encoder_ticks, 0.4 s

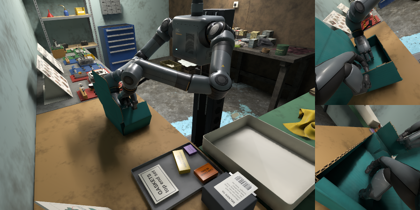R joints 34 32 -45 90 72 -61 -60, 559 -31 21, 20 5 -98, -12 99 3, 52, tips 17 13 124, 27 81 125, 6 81 125, -16 81 121. L joints 36 44 -34 104 75 -82 -25, 538 125 137, -12 12 -98, -27 95 15, 0, tips 17 -38 107, 25 -54 109, 6 -44 65, -13 -42 58. Torso joints 692. Base. Camera 797 857 597, -42 -76 -50, -86 50 -5
2440,2408,1541,3071,2864,1355,1361,52,17,13,124,27,81,125,6,81,125,-16,81,121,2461,2550,1666,3231,2905,1116,1764,0,17,-38,107,25,-54,109,6,-44,65,-13,-42,58,692,0,0,2048

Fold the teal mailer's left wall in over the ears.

2444,2394,1519,3047,2840,1361,1367,59,17,13,124,28,96,125,6,80,125,-15,81,121,2538,2474,1594,3171,2859,1097,1816,0,21,-55,98,24,-38,97,6,-45,64,-13,-42,57,691,0,0,2048
